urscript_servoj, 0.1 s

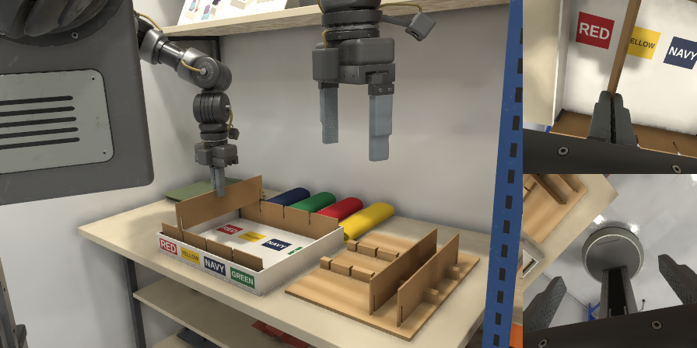R joints 135 1 -126 126 -38 19 -151, 382 -62 1151, 0 0 -100, 0 -100 0, 110. L joints 93 81 -122 119 -64 -13 -27, 321 504 939, 0 0 -100, 48 -88 0, 2. Torso joints 857. Base. Camera 114 -545 1259, 28 92 -26, 95 -31 -6
servoj([2.3500, 0.0201, -2.1984, 2.2039, -0.6657, 0.3319, -2.6304]) # right
rq_move(0) # right
servoj([1.6296, 1.4164, -2.1365, 2.0710, -1.1143, -0.2268, -0.4698]) # left
rq_move(250) # left
set_torso([0.857])
set_base([0.000, 0.000, 0.0000])

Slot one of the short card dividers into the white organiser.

servoj([2.3494, 0.0206, -2.1992, 2.2030, -0.6656, 0.3322, -2.6319]) # right
servoj([1.5984, 1.3930, -2.1456, 2.0333, -1.0809, -0.2121, -0.4867]) # left
rq_move(254) # left
